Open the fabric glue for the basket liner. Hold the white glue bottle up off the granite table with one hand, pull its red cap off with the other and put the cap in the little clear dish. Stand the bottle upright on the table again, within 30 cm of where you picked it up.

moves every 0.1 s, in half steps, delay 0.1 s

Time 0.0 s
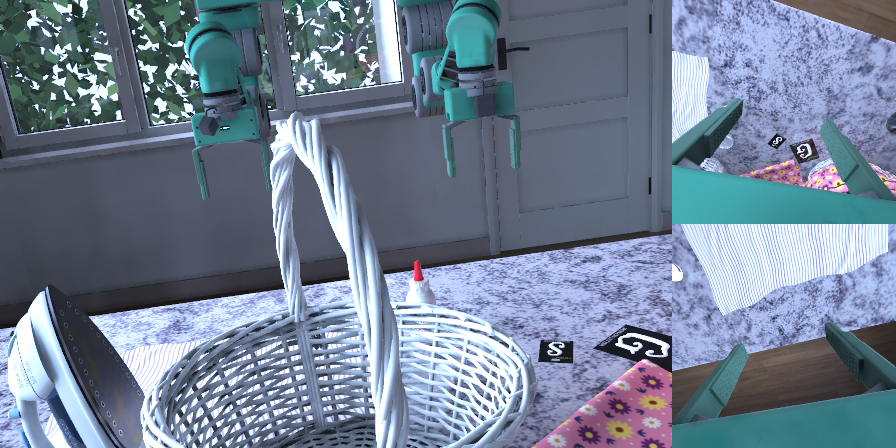C517 R446571548500600500400500495104e440544635 L556575547500600500600500505104e555541636

hold
B504503505
B515510517
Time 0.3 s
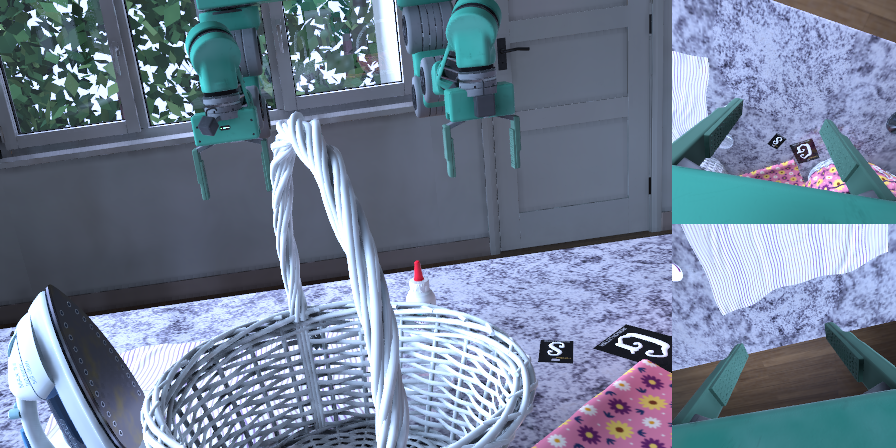C517 R446571548500600500400500495104e440544635 L556575547500600500600500505104e555541636

B528520533
B538527545
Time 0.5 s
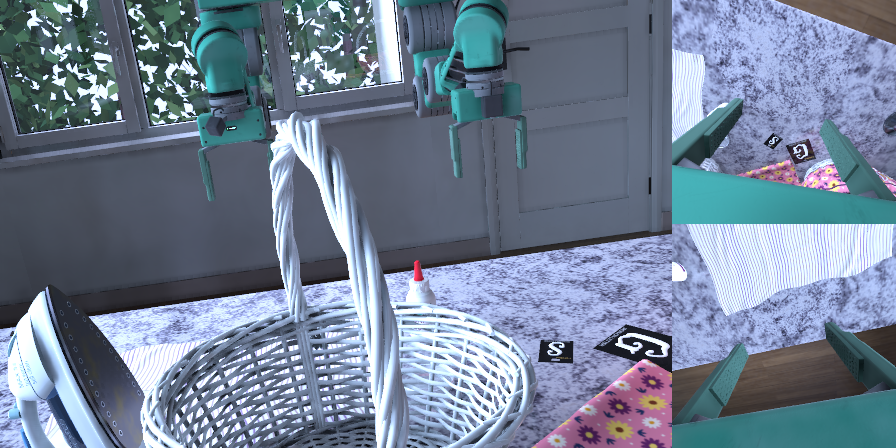C517 R451571544500600500400500492104e442544632 L562575546500600500600500508104e558541635

B541530548
B537526543
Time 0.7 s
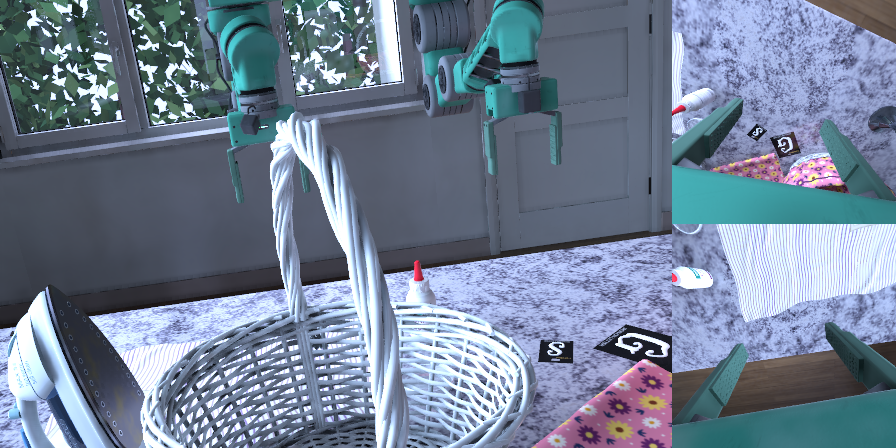C517 R468571532500600500401500485104e451544622 L578574542500600500599500515104e566541632

B526518530
hold
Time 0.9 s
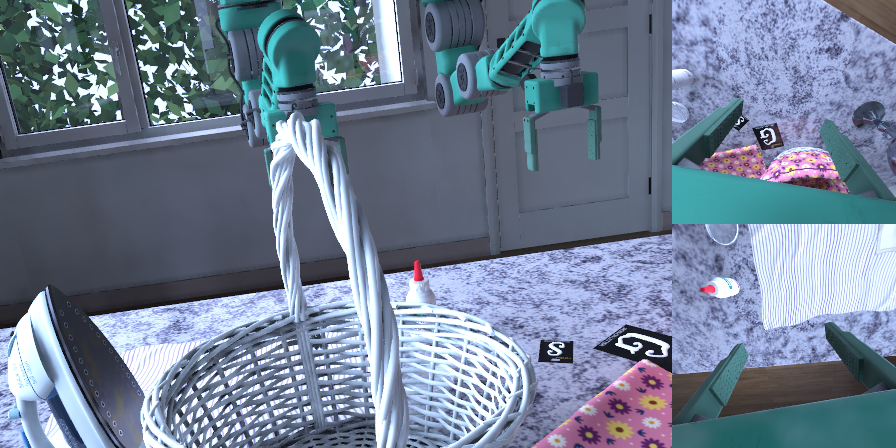C517 R483571523500600500402500479104e461544611 L592574539500600500598500521104e575541629

hold
hold
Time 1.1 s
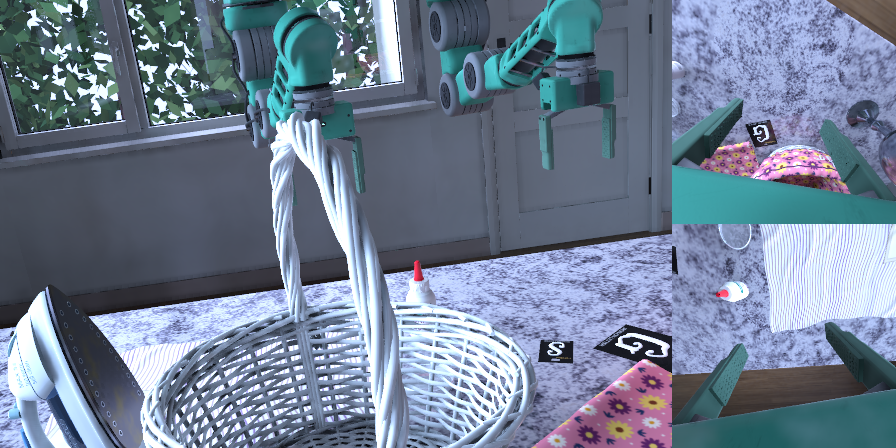C517 R486571521500600500402500478104e465543607 L596574539500600500598500522104e579541628

hold
hold
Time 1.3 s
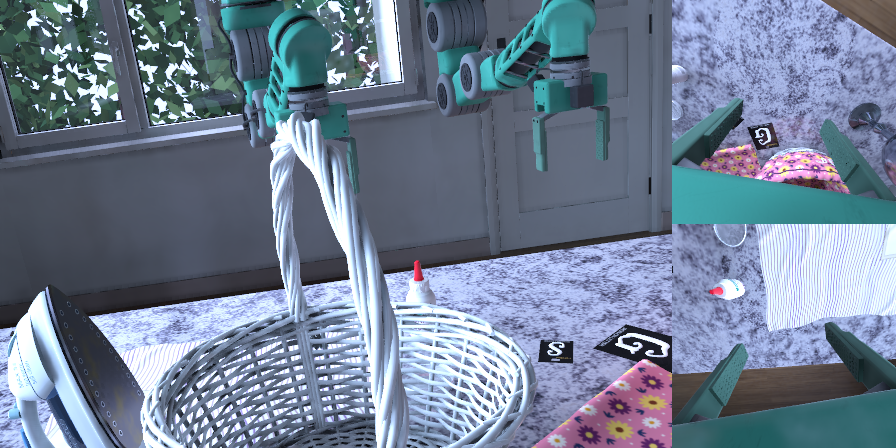C517 R484571523500600500402500478104e464544607 L593575540500600500598500522104e578541628

hold
hold
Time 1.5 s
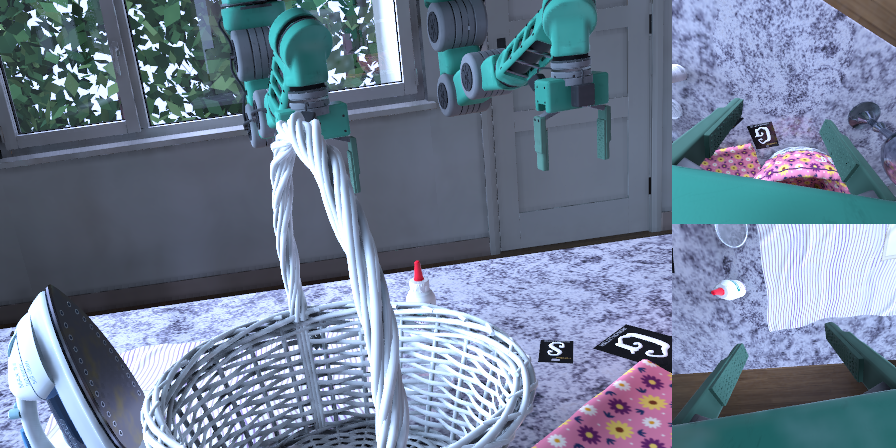C517 R485571522500600500402500478104e464544608 L594574540500600500598500522104e578541628

hold
hold
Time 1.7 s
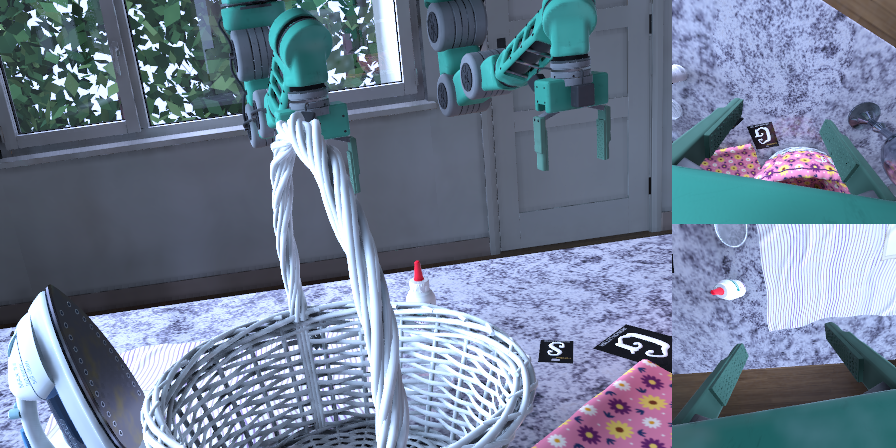C517 R485571522500600500402500478104e464544607 L594575540500600500598500522104e578541628

R504500499498498499460 L499502496494506492476
R508500502498496499460e501502503 L495508494487516481500e484542518
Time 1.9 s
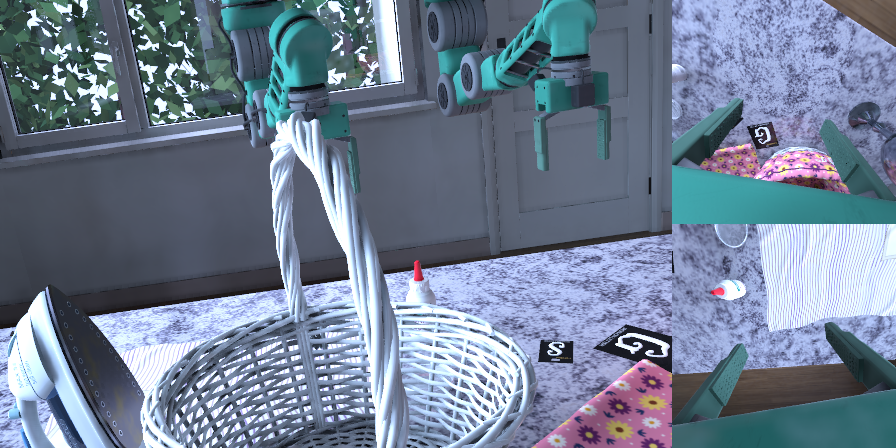C517 R485571522500600500402500478104e464544607 L594574540500600500598500522104e578541628

R513502504496496499460 L488516490481532462500
R517502505497494497500 L483522486475544448500
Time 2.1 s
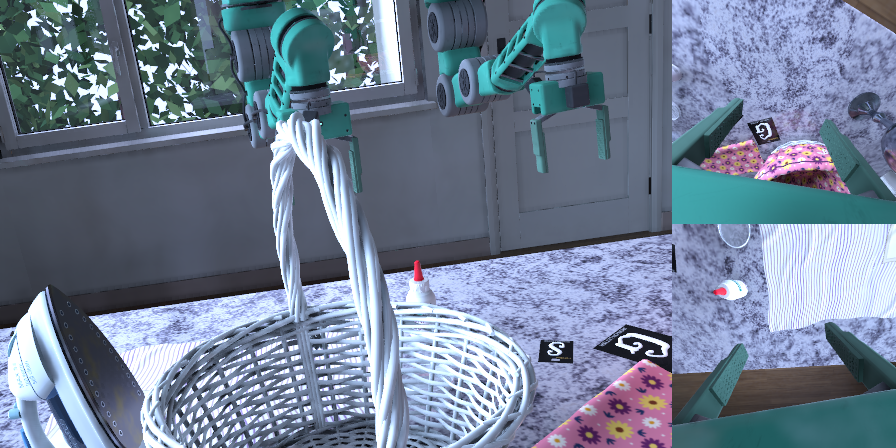C517 R486571522500600499403500477104e464544608 L594575539505600496598495518104e577544629

R523500505495492496460 L477522480475554433500
R530502505493490496460 L473524479476560425500
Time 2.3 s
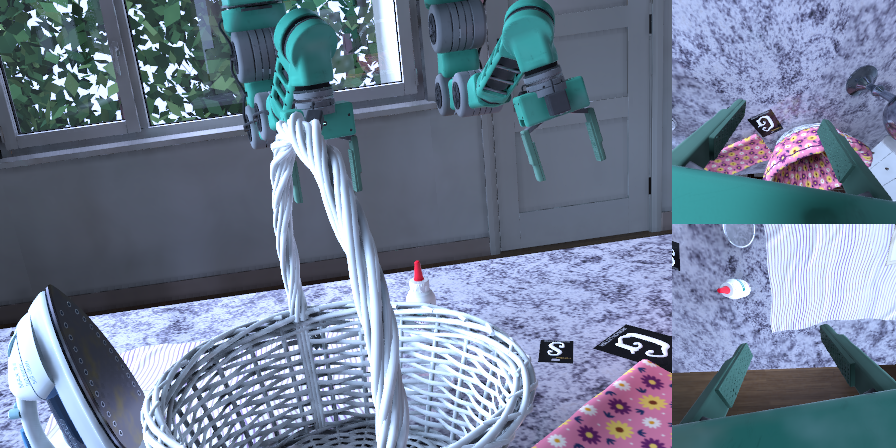C517 R487571523501600498403501475091e465545608 L592577538521597486598479504096e573551634

R536504507491488495460 L467522477479564420500
R537504508491486495460 L464520476482566419500
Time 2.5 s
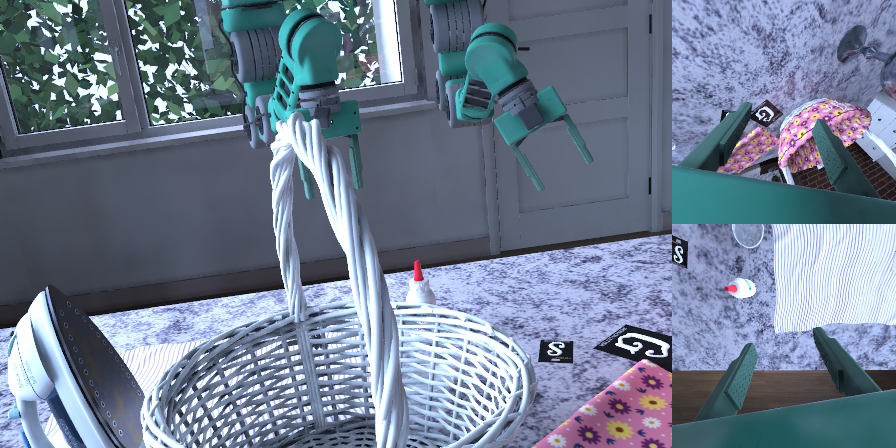C517 R490571523503600496404501472073e465547609 L590579535540587472589456488080e569558641

R539502508491486495468 L459520477486566420500
R538500506491486495500 L455520475487564422500
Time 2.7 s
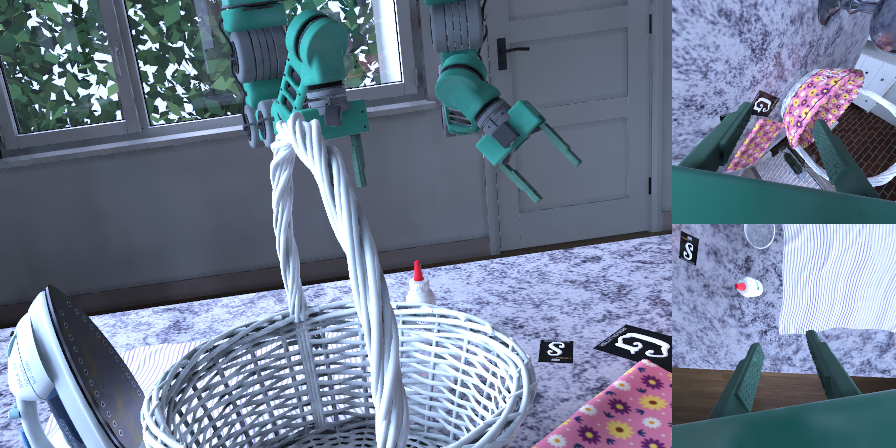C517 R494571524505600493405502468055e466549610 L586581533554572456568432473080e567564650

R539502508491486495500 L451518476489562423500
R539502508489486494500 L447522477491562424500
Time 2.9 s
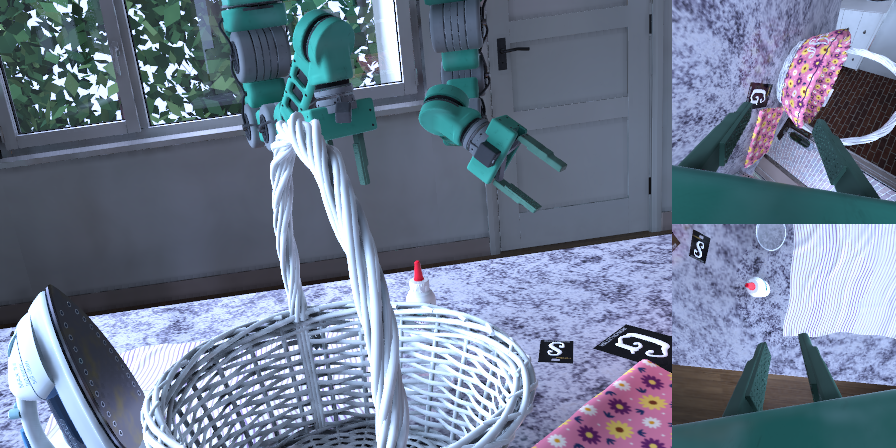C517 R498572525507599489408502462033e466552611 L580583530560550437533413463080e567569658

R539504508491486495500 L444522478491562428500
R540500506491486495500 L442526479493562429500
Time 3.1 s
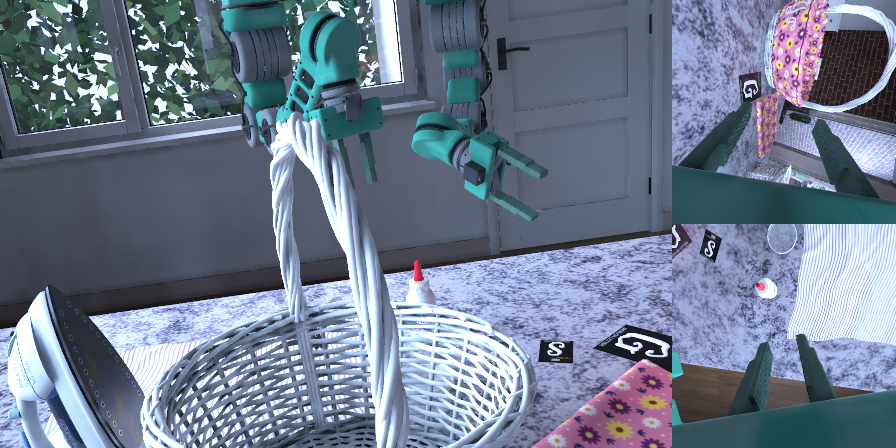C517 R502572526509599486410502457032e467554612 L575585528555532423502408462080e569573664

R540500506491486495500 L441524481492560432500
R540502506489486494500 L437528482494560433500
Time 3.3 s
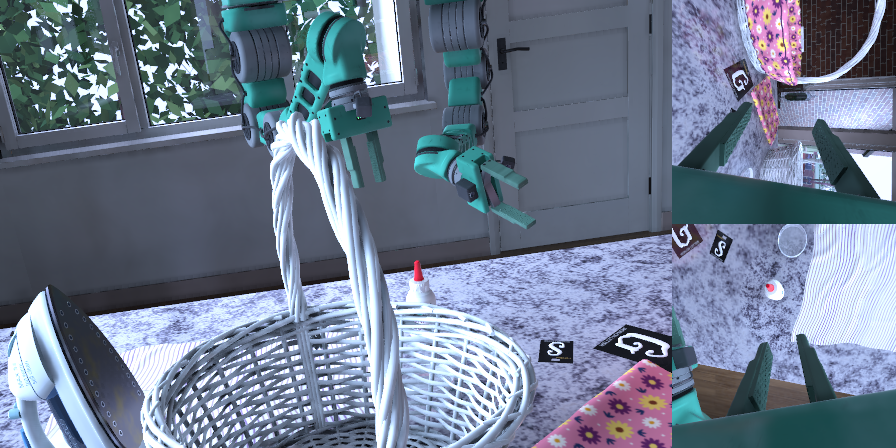C517 R506572526511598484412503453032e468556613 L569587526544519412472410467080e570575670

R539502508489486494500 L435530486495558436500
R539502508491486495500 L435534488496556440500
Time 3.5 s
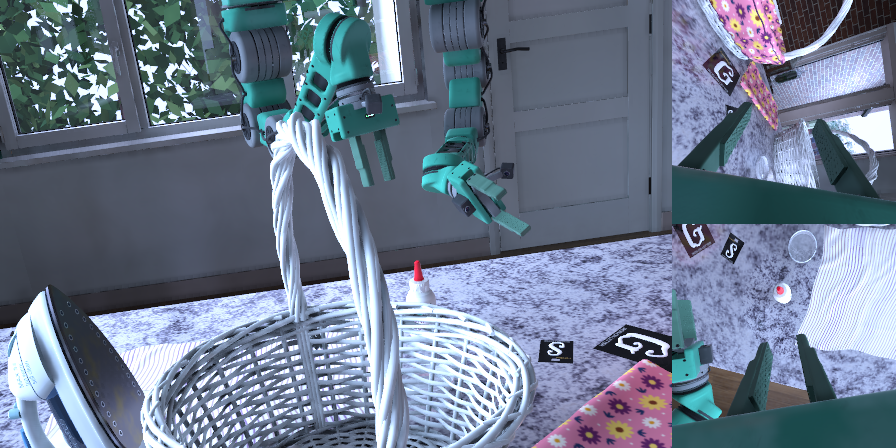C517 R510572527514597481414502449032e468558613 L562590525529509405447419477080e572577674

R540500506491486495500 L435534488495556442500
R540502506492486493500 L435534488495556442500
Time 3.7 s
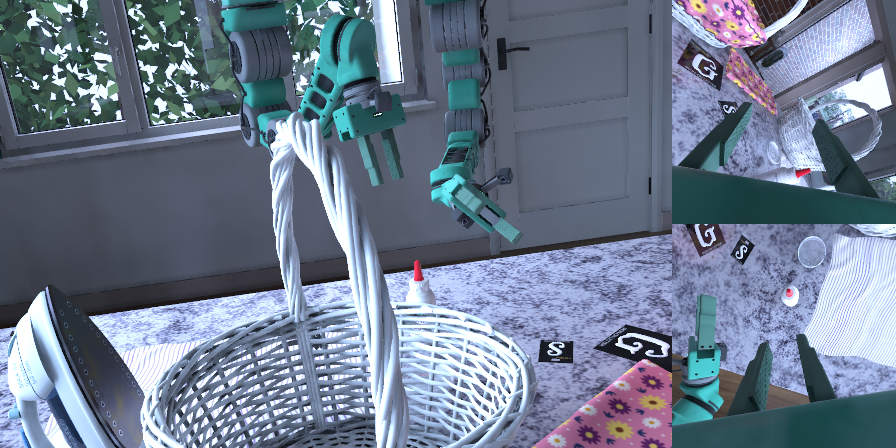C517 R514572528517596479417502444032e469560614 L555593524511503401428431490080e572579677

R539502508492486493500 L436540490497554442500
R537502510491486495500 L437542493499554445500
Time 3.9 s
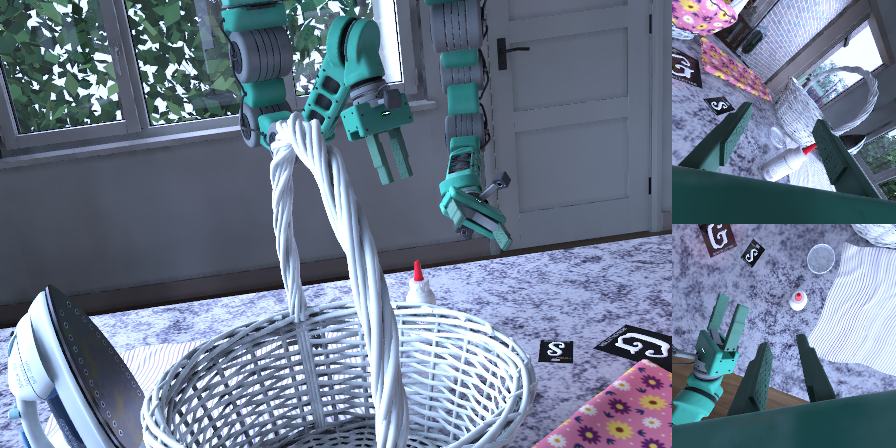C517 R517572528519595477419502441032e470562615 L550596523497501400418443502080e572582678

R536500507491486495500 L437542493501556446500
R534500507491488495500 L439542493501556444500
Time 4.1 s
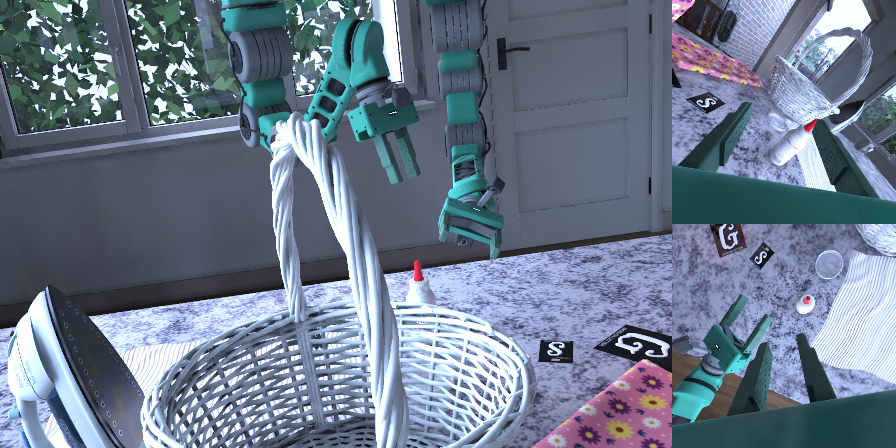C517 R522573530522594475423501436032e470564616 L542601523475504403409464522080e571587677

R528500505493490496500e501502511 L445540495502552448500
R523500505495492496500e501498511 L453538497500546454500
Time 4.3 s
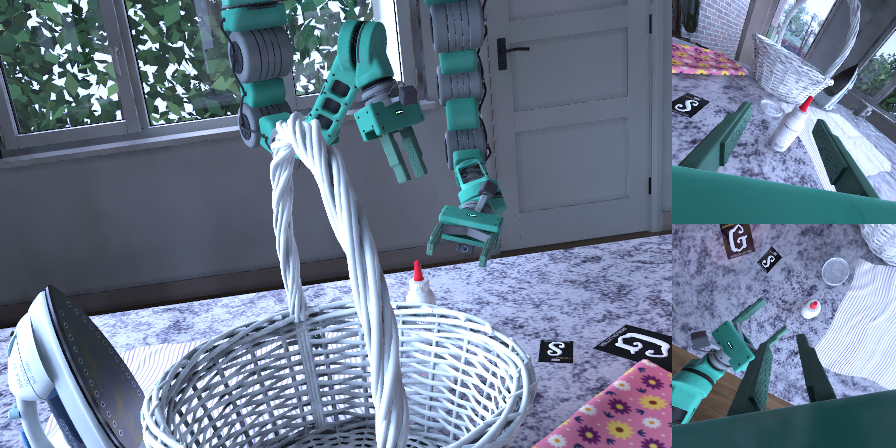C517 R524573530524593473425501434032e470565616 L537604522462509408409477535080e571590674

R516500503e500498506 L467528498502534467500
R511502504498496499500e501504503 L480518498501522477500
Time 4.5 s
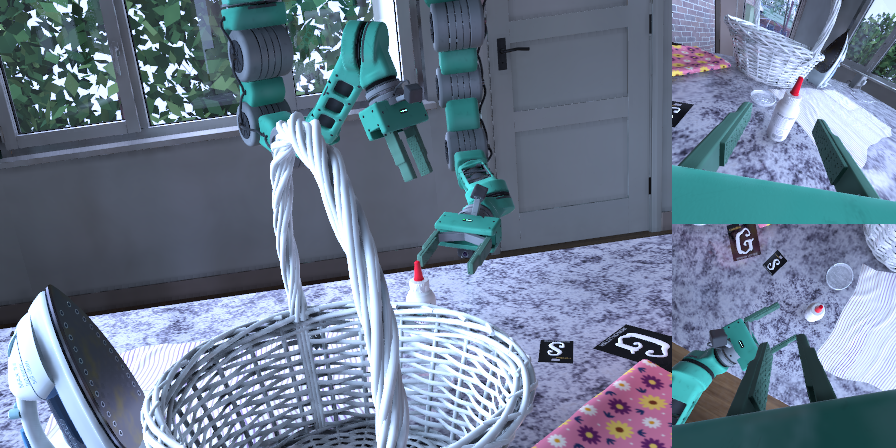C517 R527573531527592472427500431032e470564617 L531609522447518417415494553080e570590670

Re502502501 L490506497502512488500
hold
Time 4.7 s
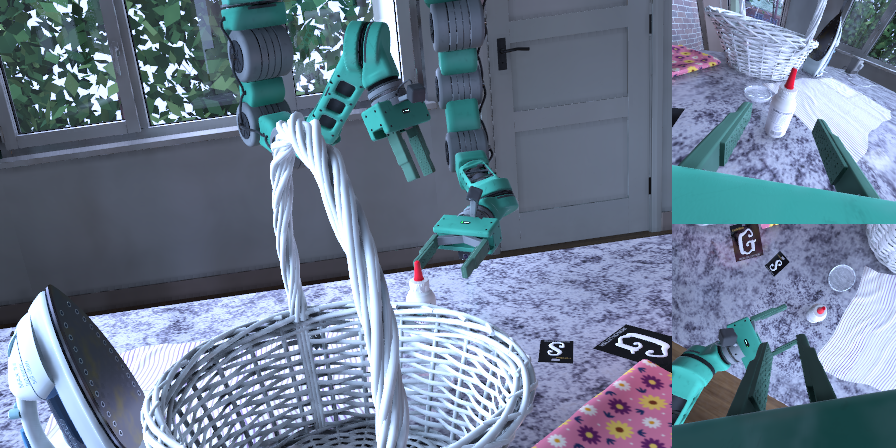C517 R528573531527592472428500431032e471565618 L529610522444521420418499557080e570590667

L500500500
hold
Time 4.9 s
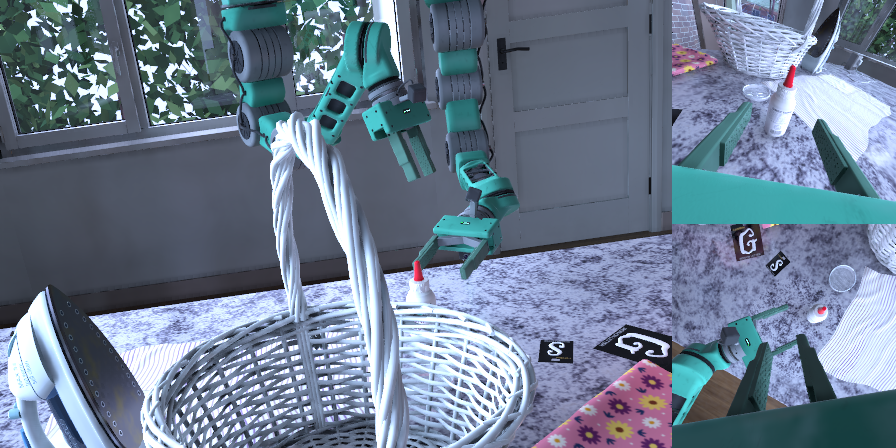C517 R528573531527592472428500431032e471565618 L529610522443523421419500559080e570590666

hold
L493512489
L483526476
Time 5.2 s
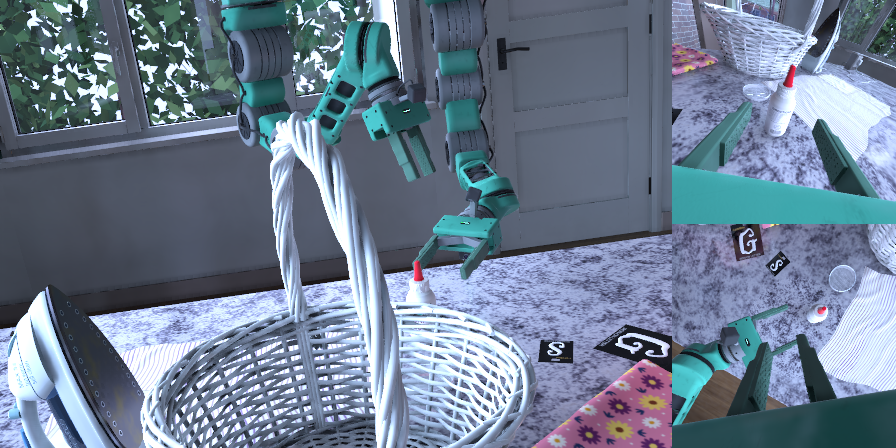C517 R528573531527592472428500431032e471565618 L529610522443523421419500559080e570590666

L468542456
L459548443
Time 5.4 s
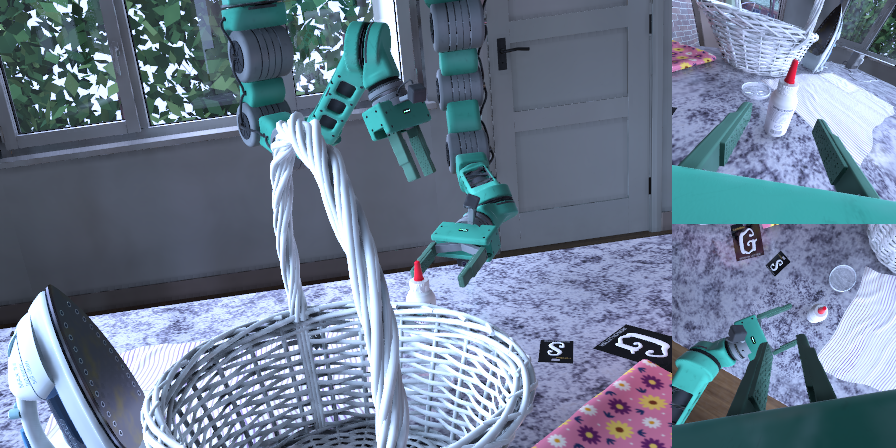C517 R528573531527592472428500431032e471565618 L527614519443523421419500559080e570590664

L456550435
L457540438500500500460
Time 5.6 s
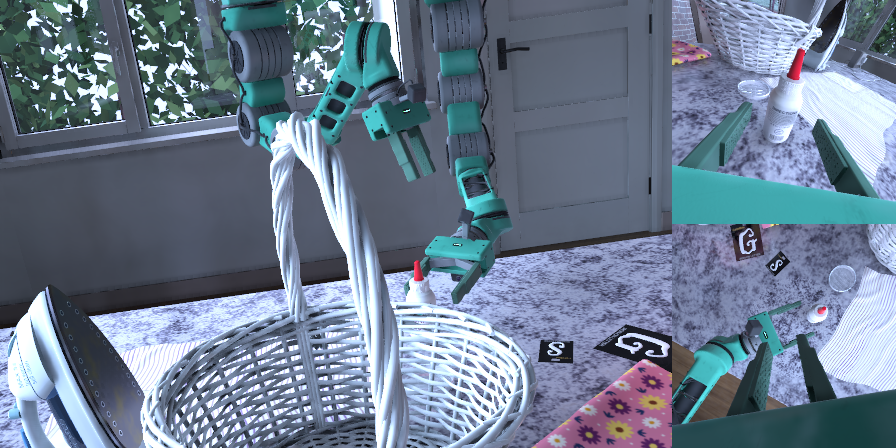C517 R528573531527592472428500431032e471565618 L522619513442523421419500559080e569590658

L464528449500500500460
L472518462500500500460
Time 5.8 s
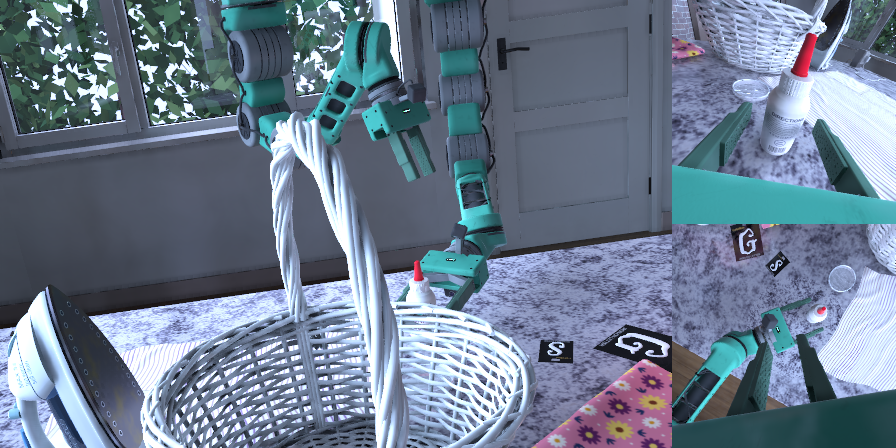C517 R528573531527592472428500431032e471565618 L519622508442522421419500559080e568590650

L485508481
L495502494500500500460
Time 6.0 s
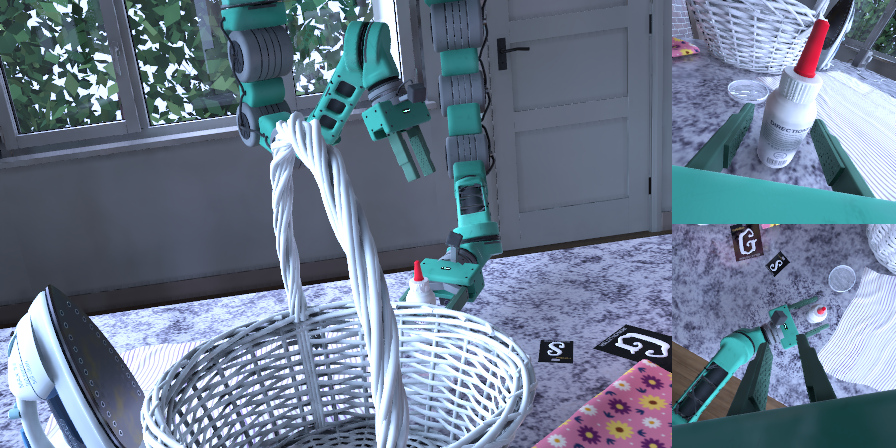C517 R528573531527592472428500431032e471565618 L516624504442522421419500559070e566589645

L500502500500500500460
L502500501500500500460
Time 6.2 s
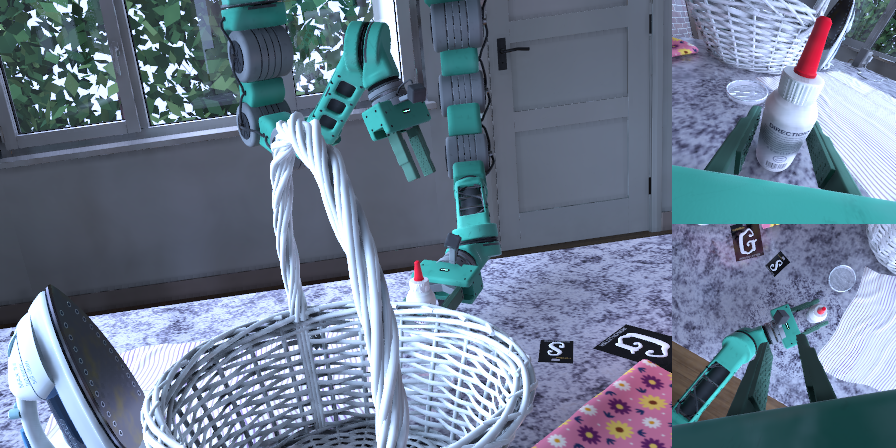C517 R528573531527592472428500431032e471565618 L515624503442522421419500559057e566589644

L500498500500500500460
L500498500500500500490
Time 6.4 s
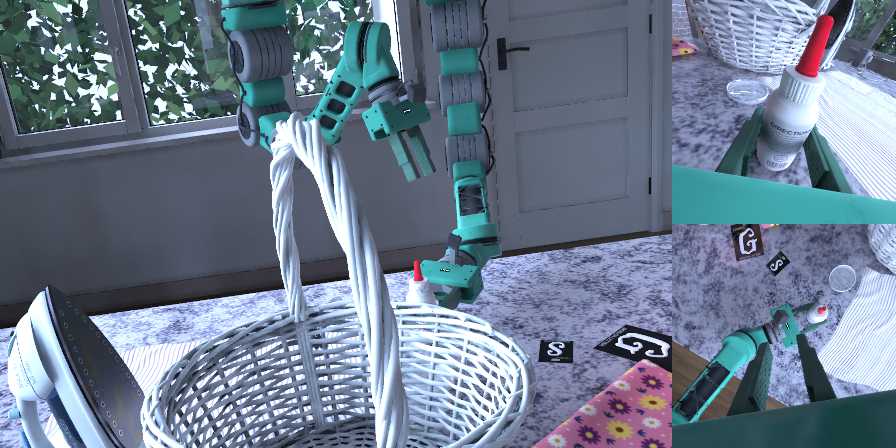C517 R528573531527592472428500431032e471565618 L515624503442522422419500559047e566589644

L500498500500500500490
L501498498500500500490
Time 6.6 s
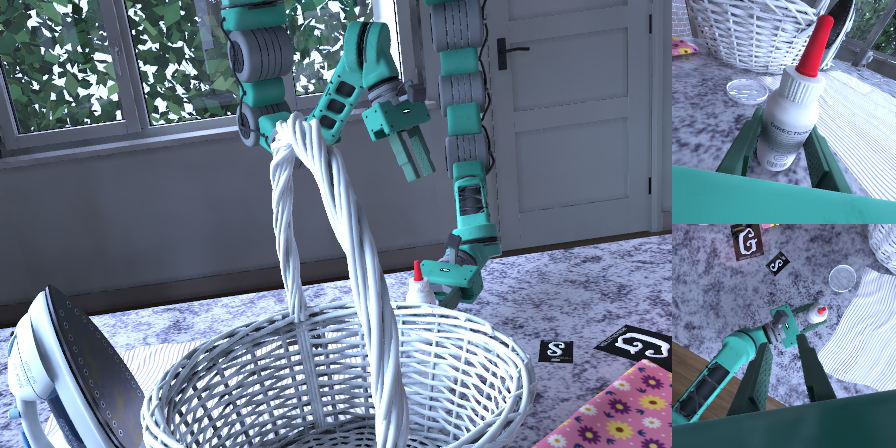C517 R528573531527592472428500431032e471565618 L515624504442522422419500559046e566589644

hold
hold
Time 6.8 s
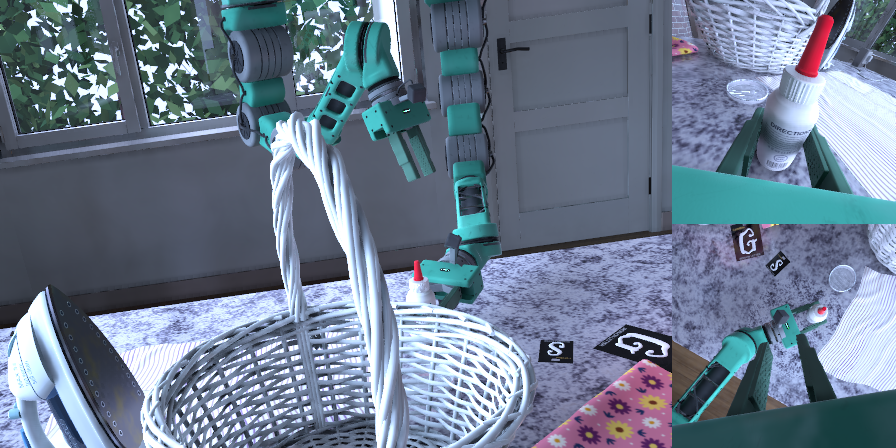C517 R528573531527592472428500431032e471565618 L515624503442522422419500559046e566589644

L500500500
hold
L500490500
L500470500
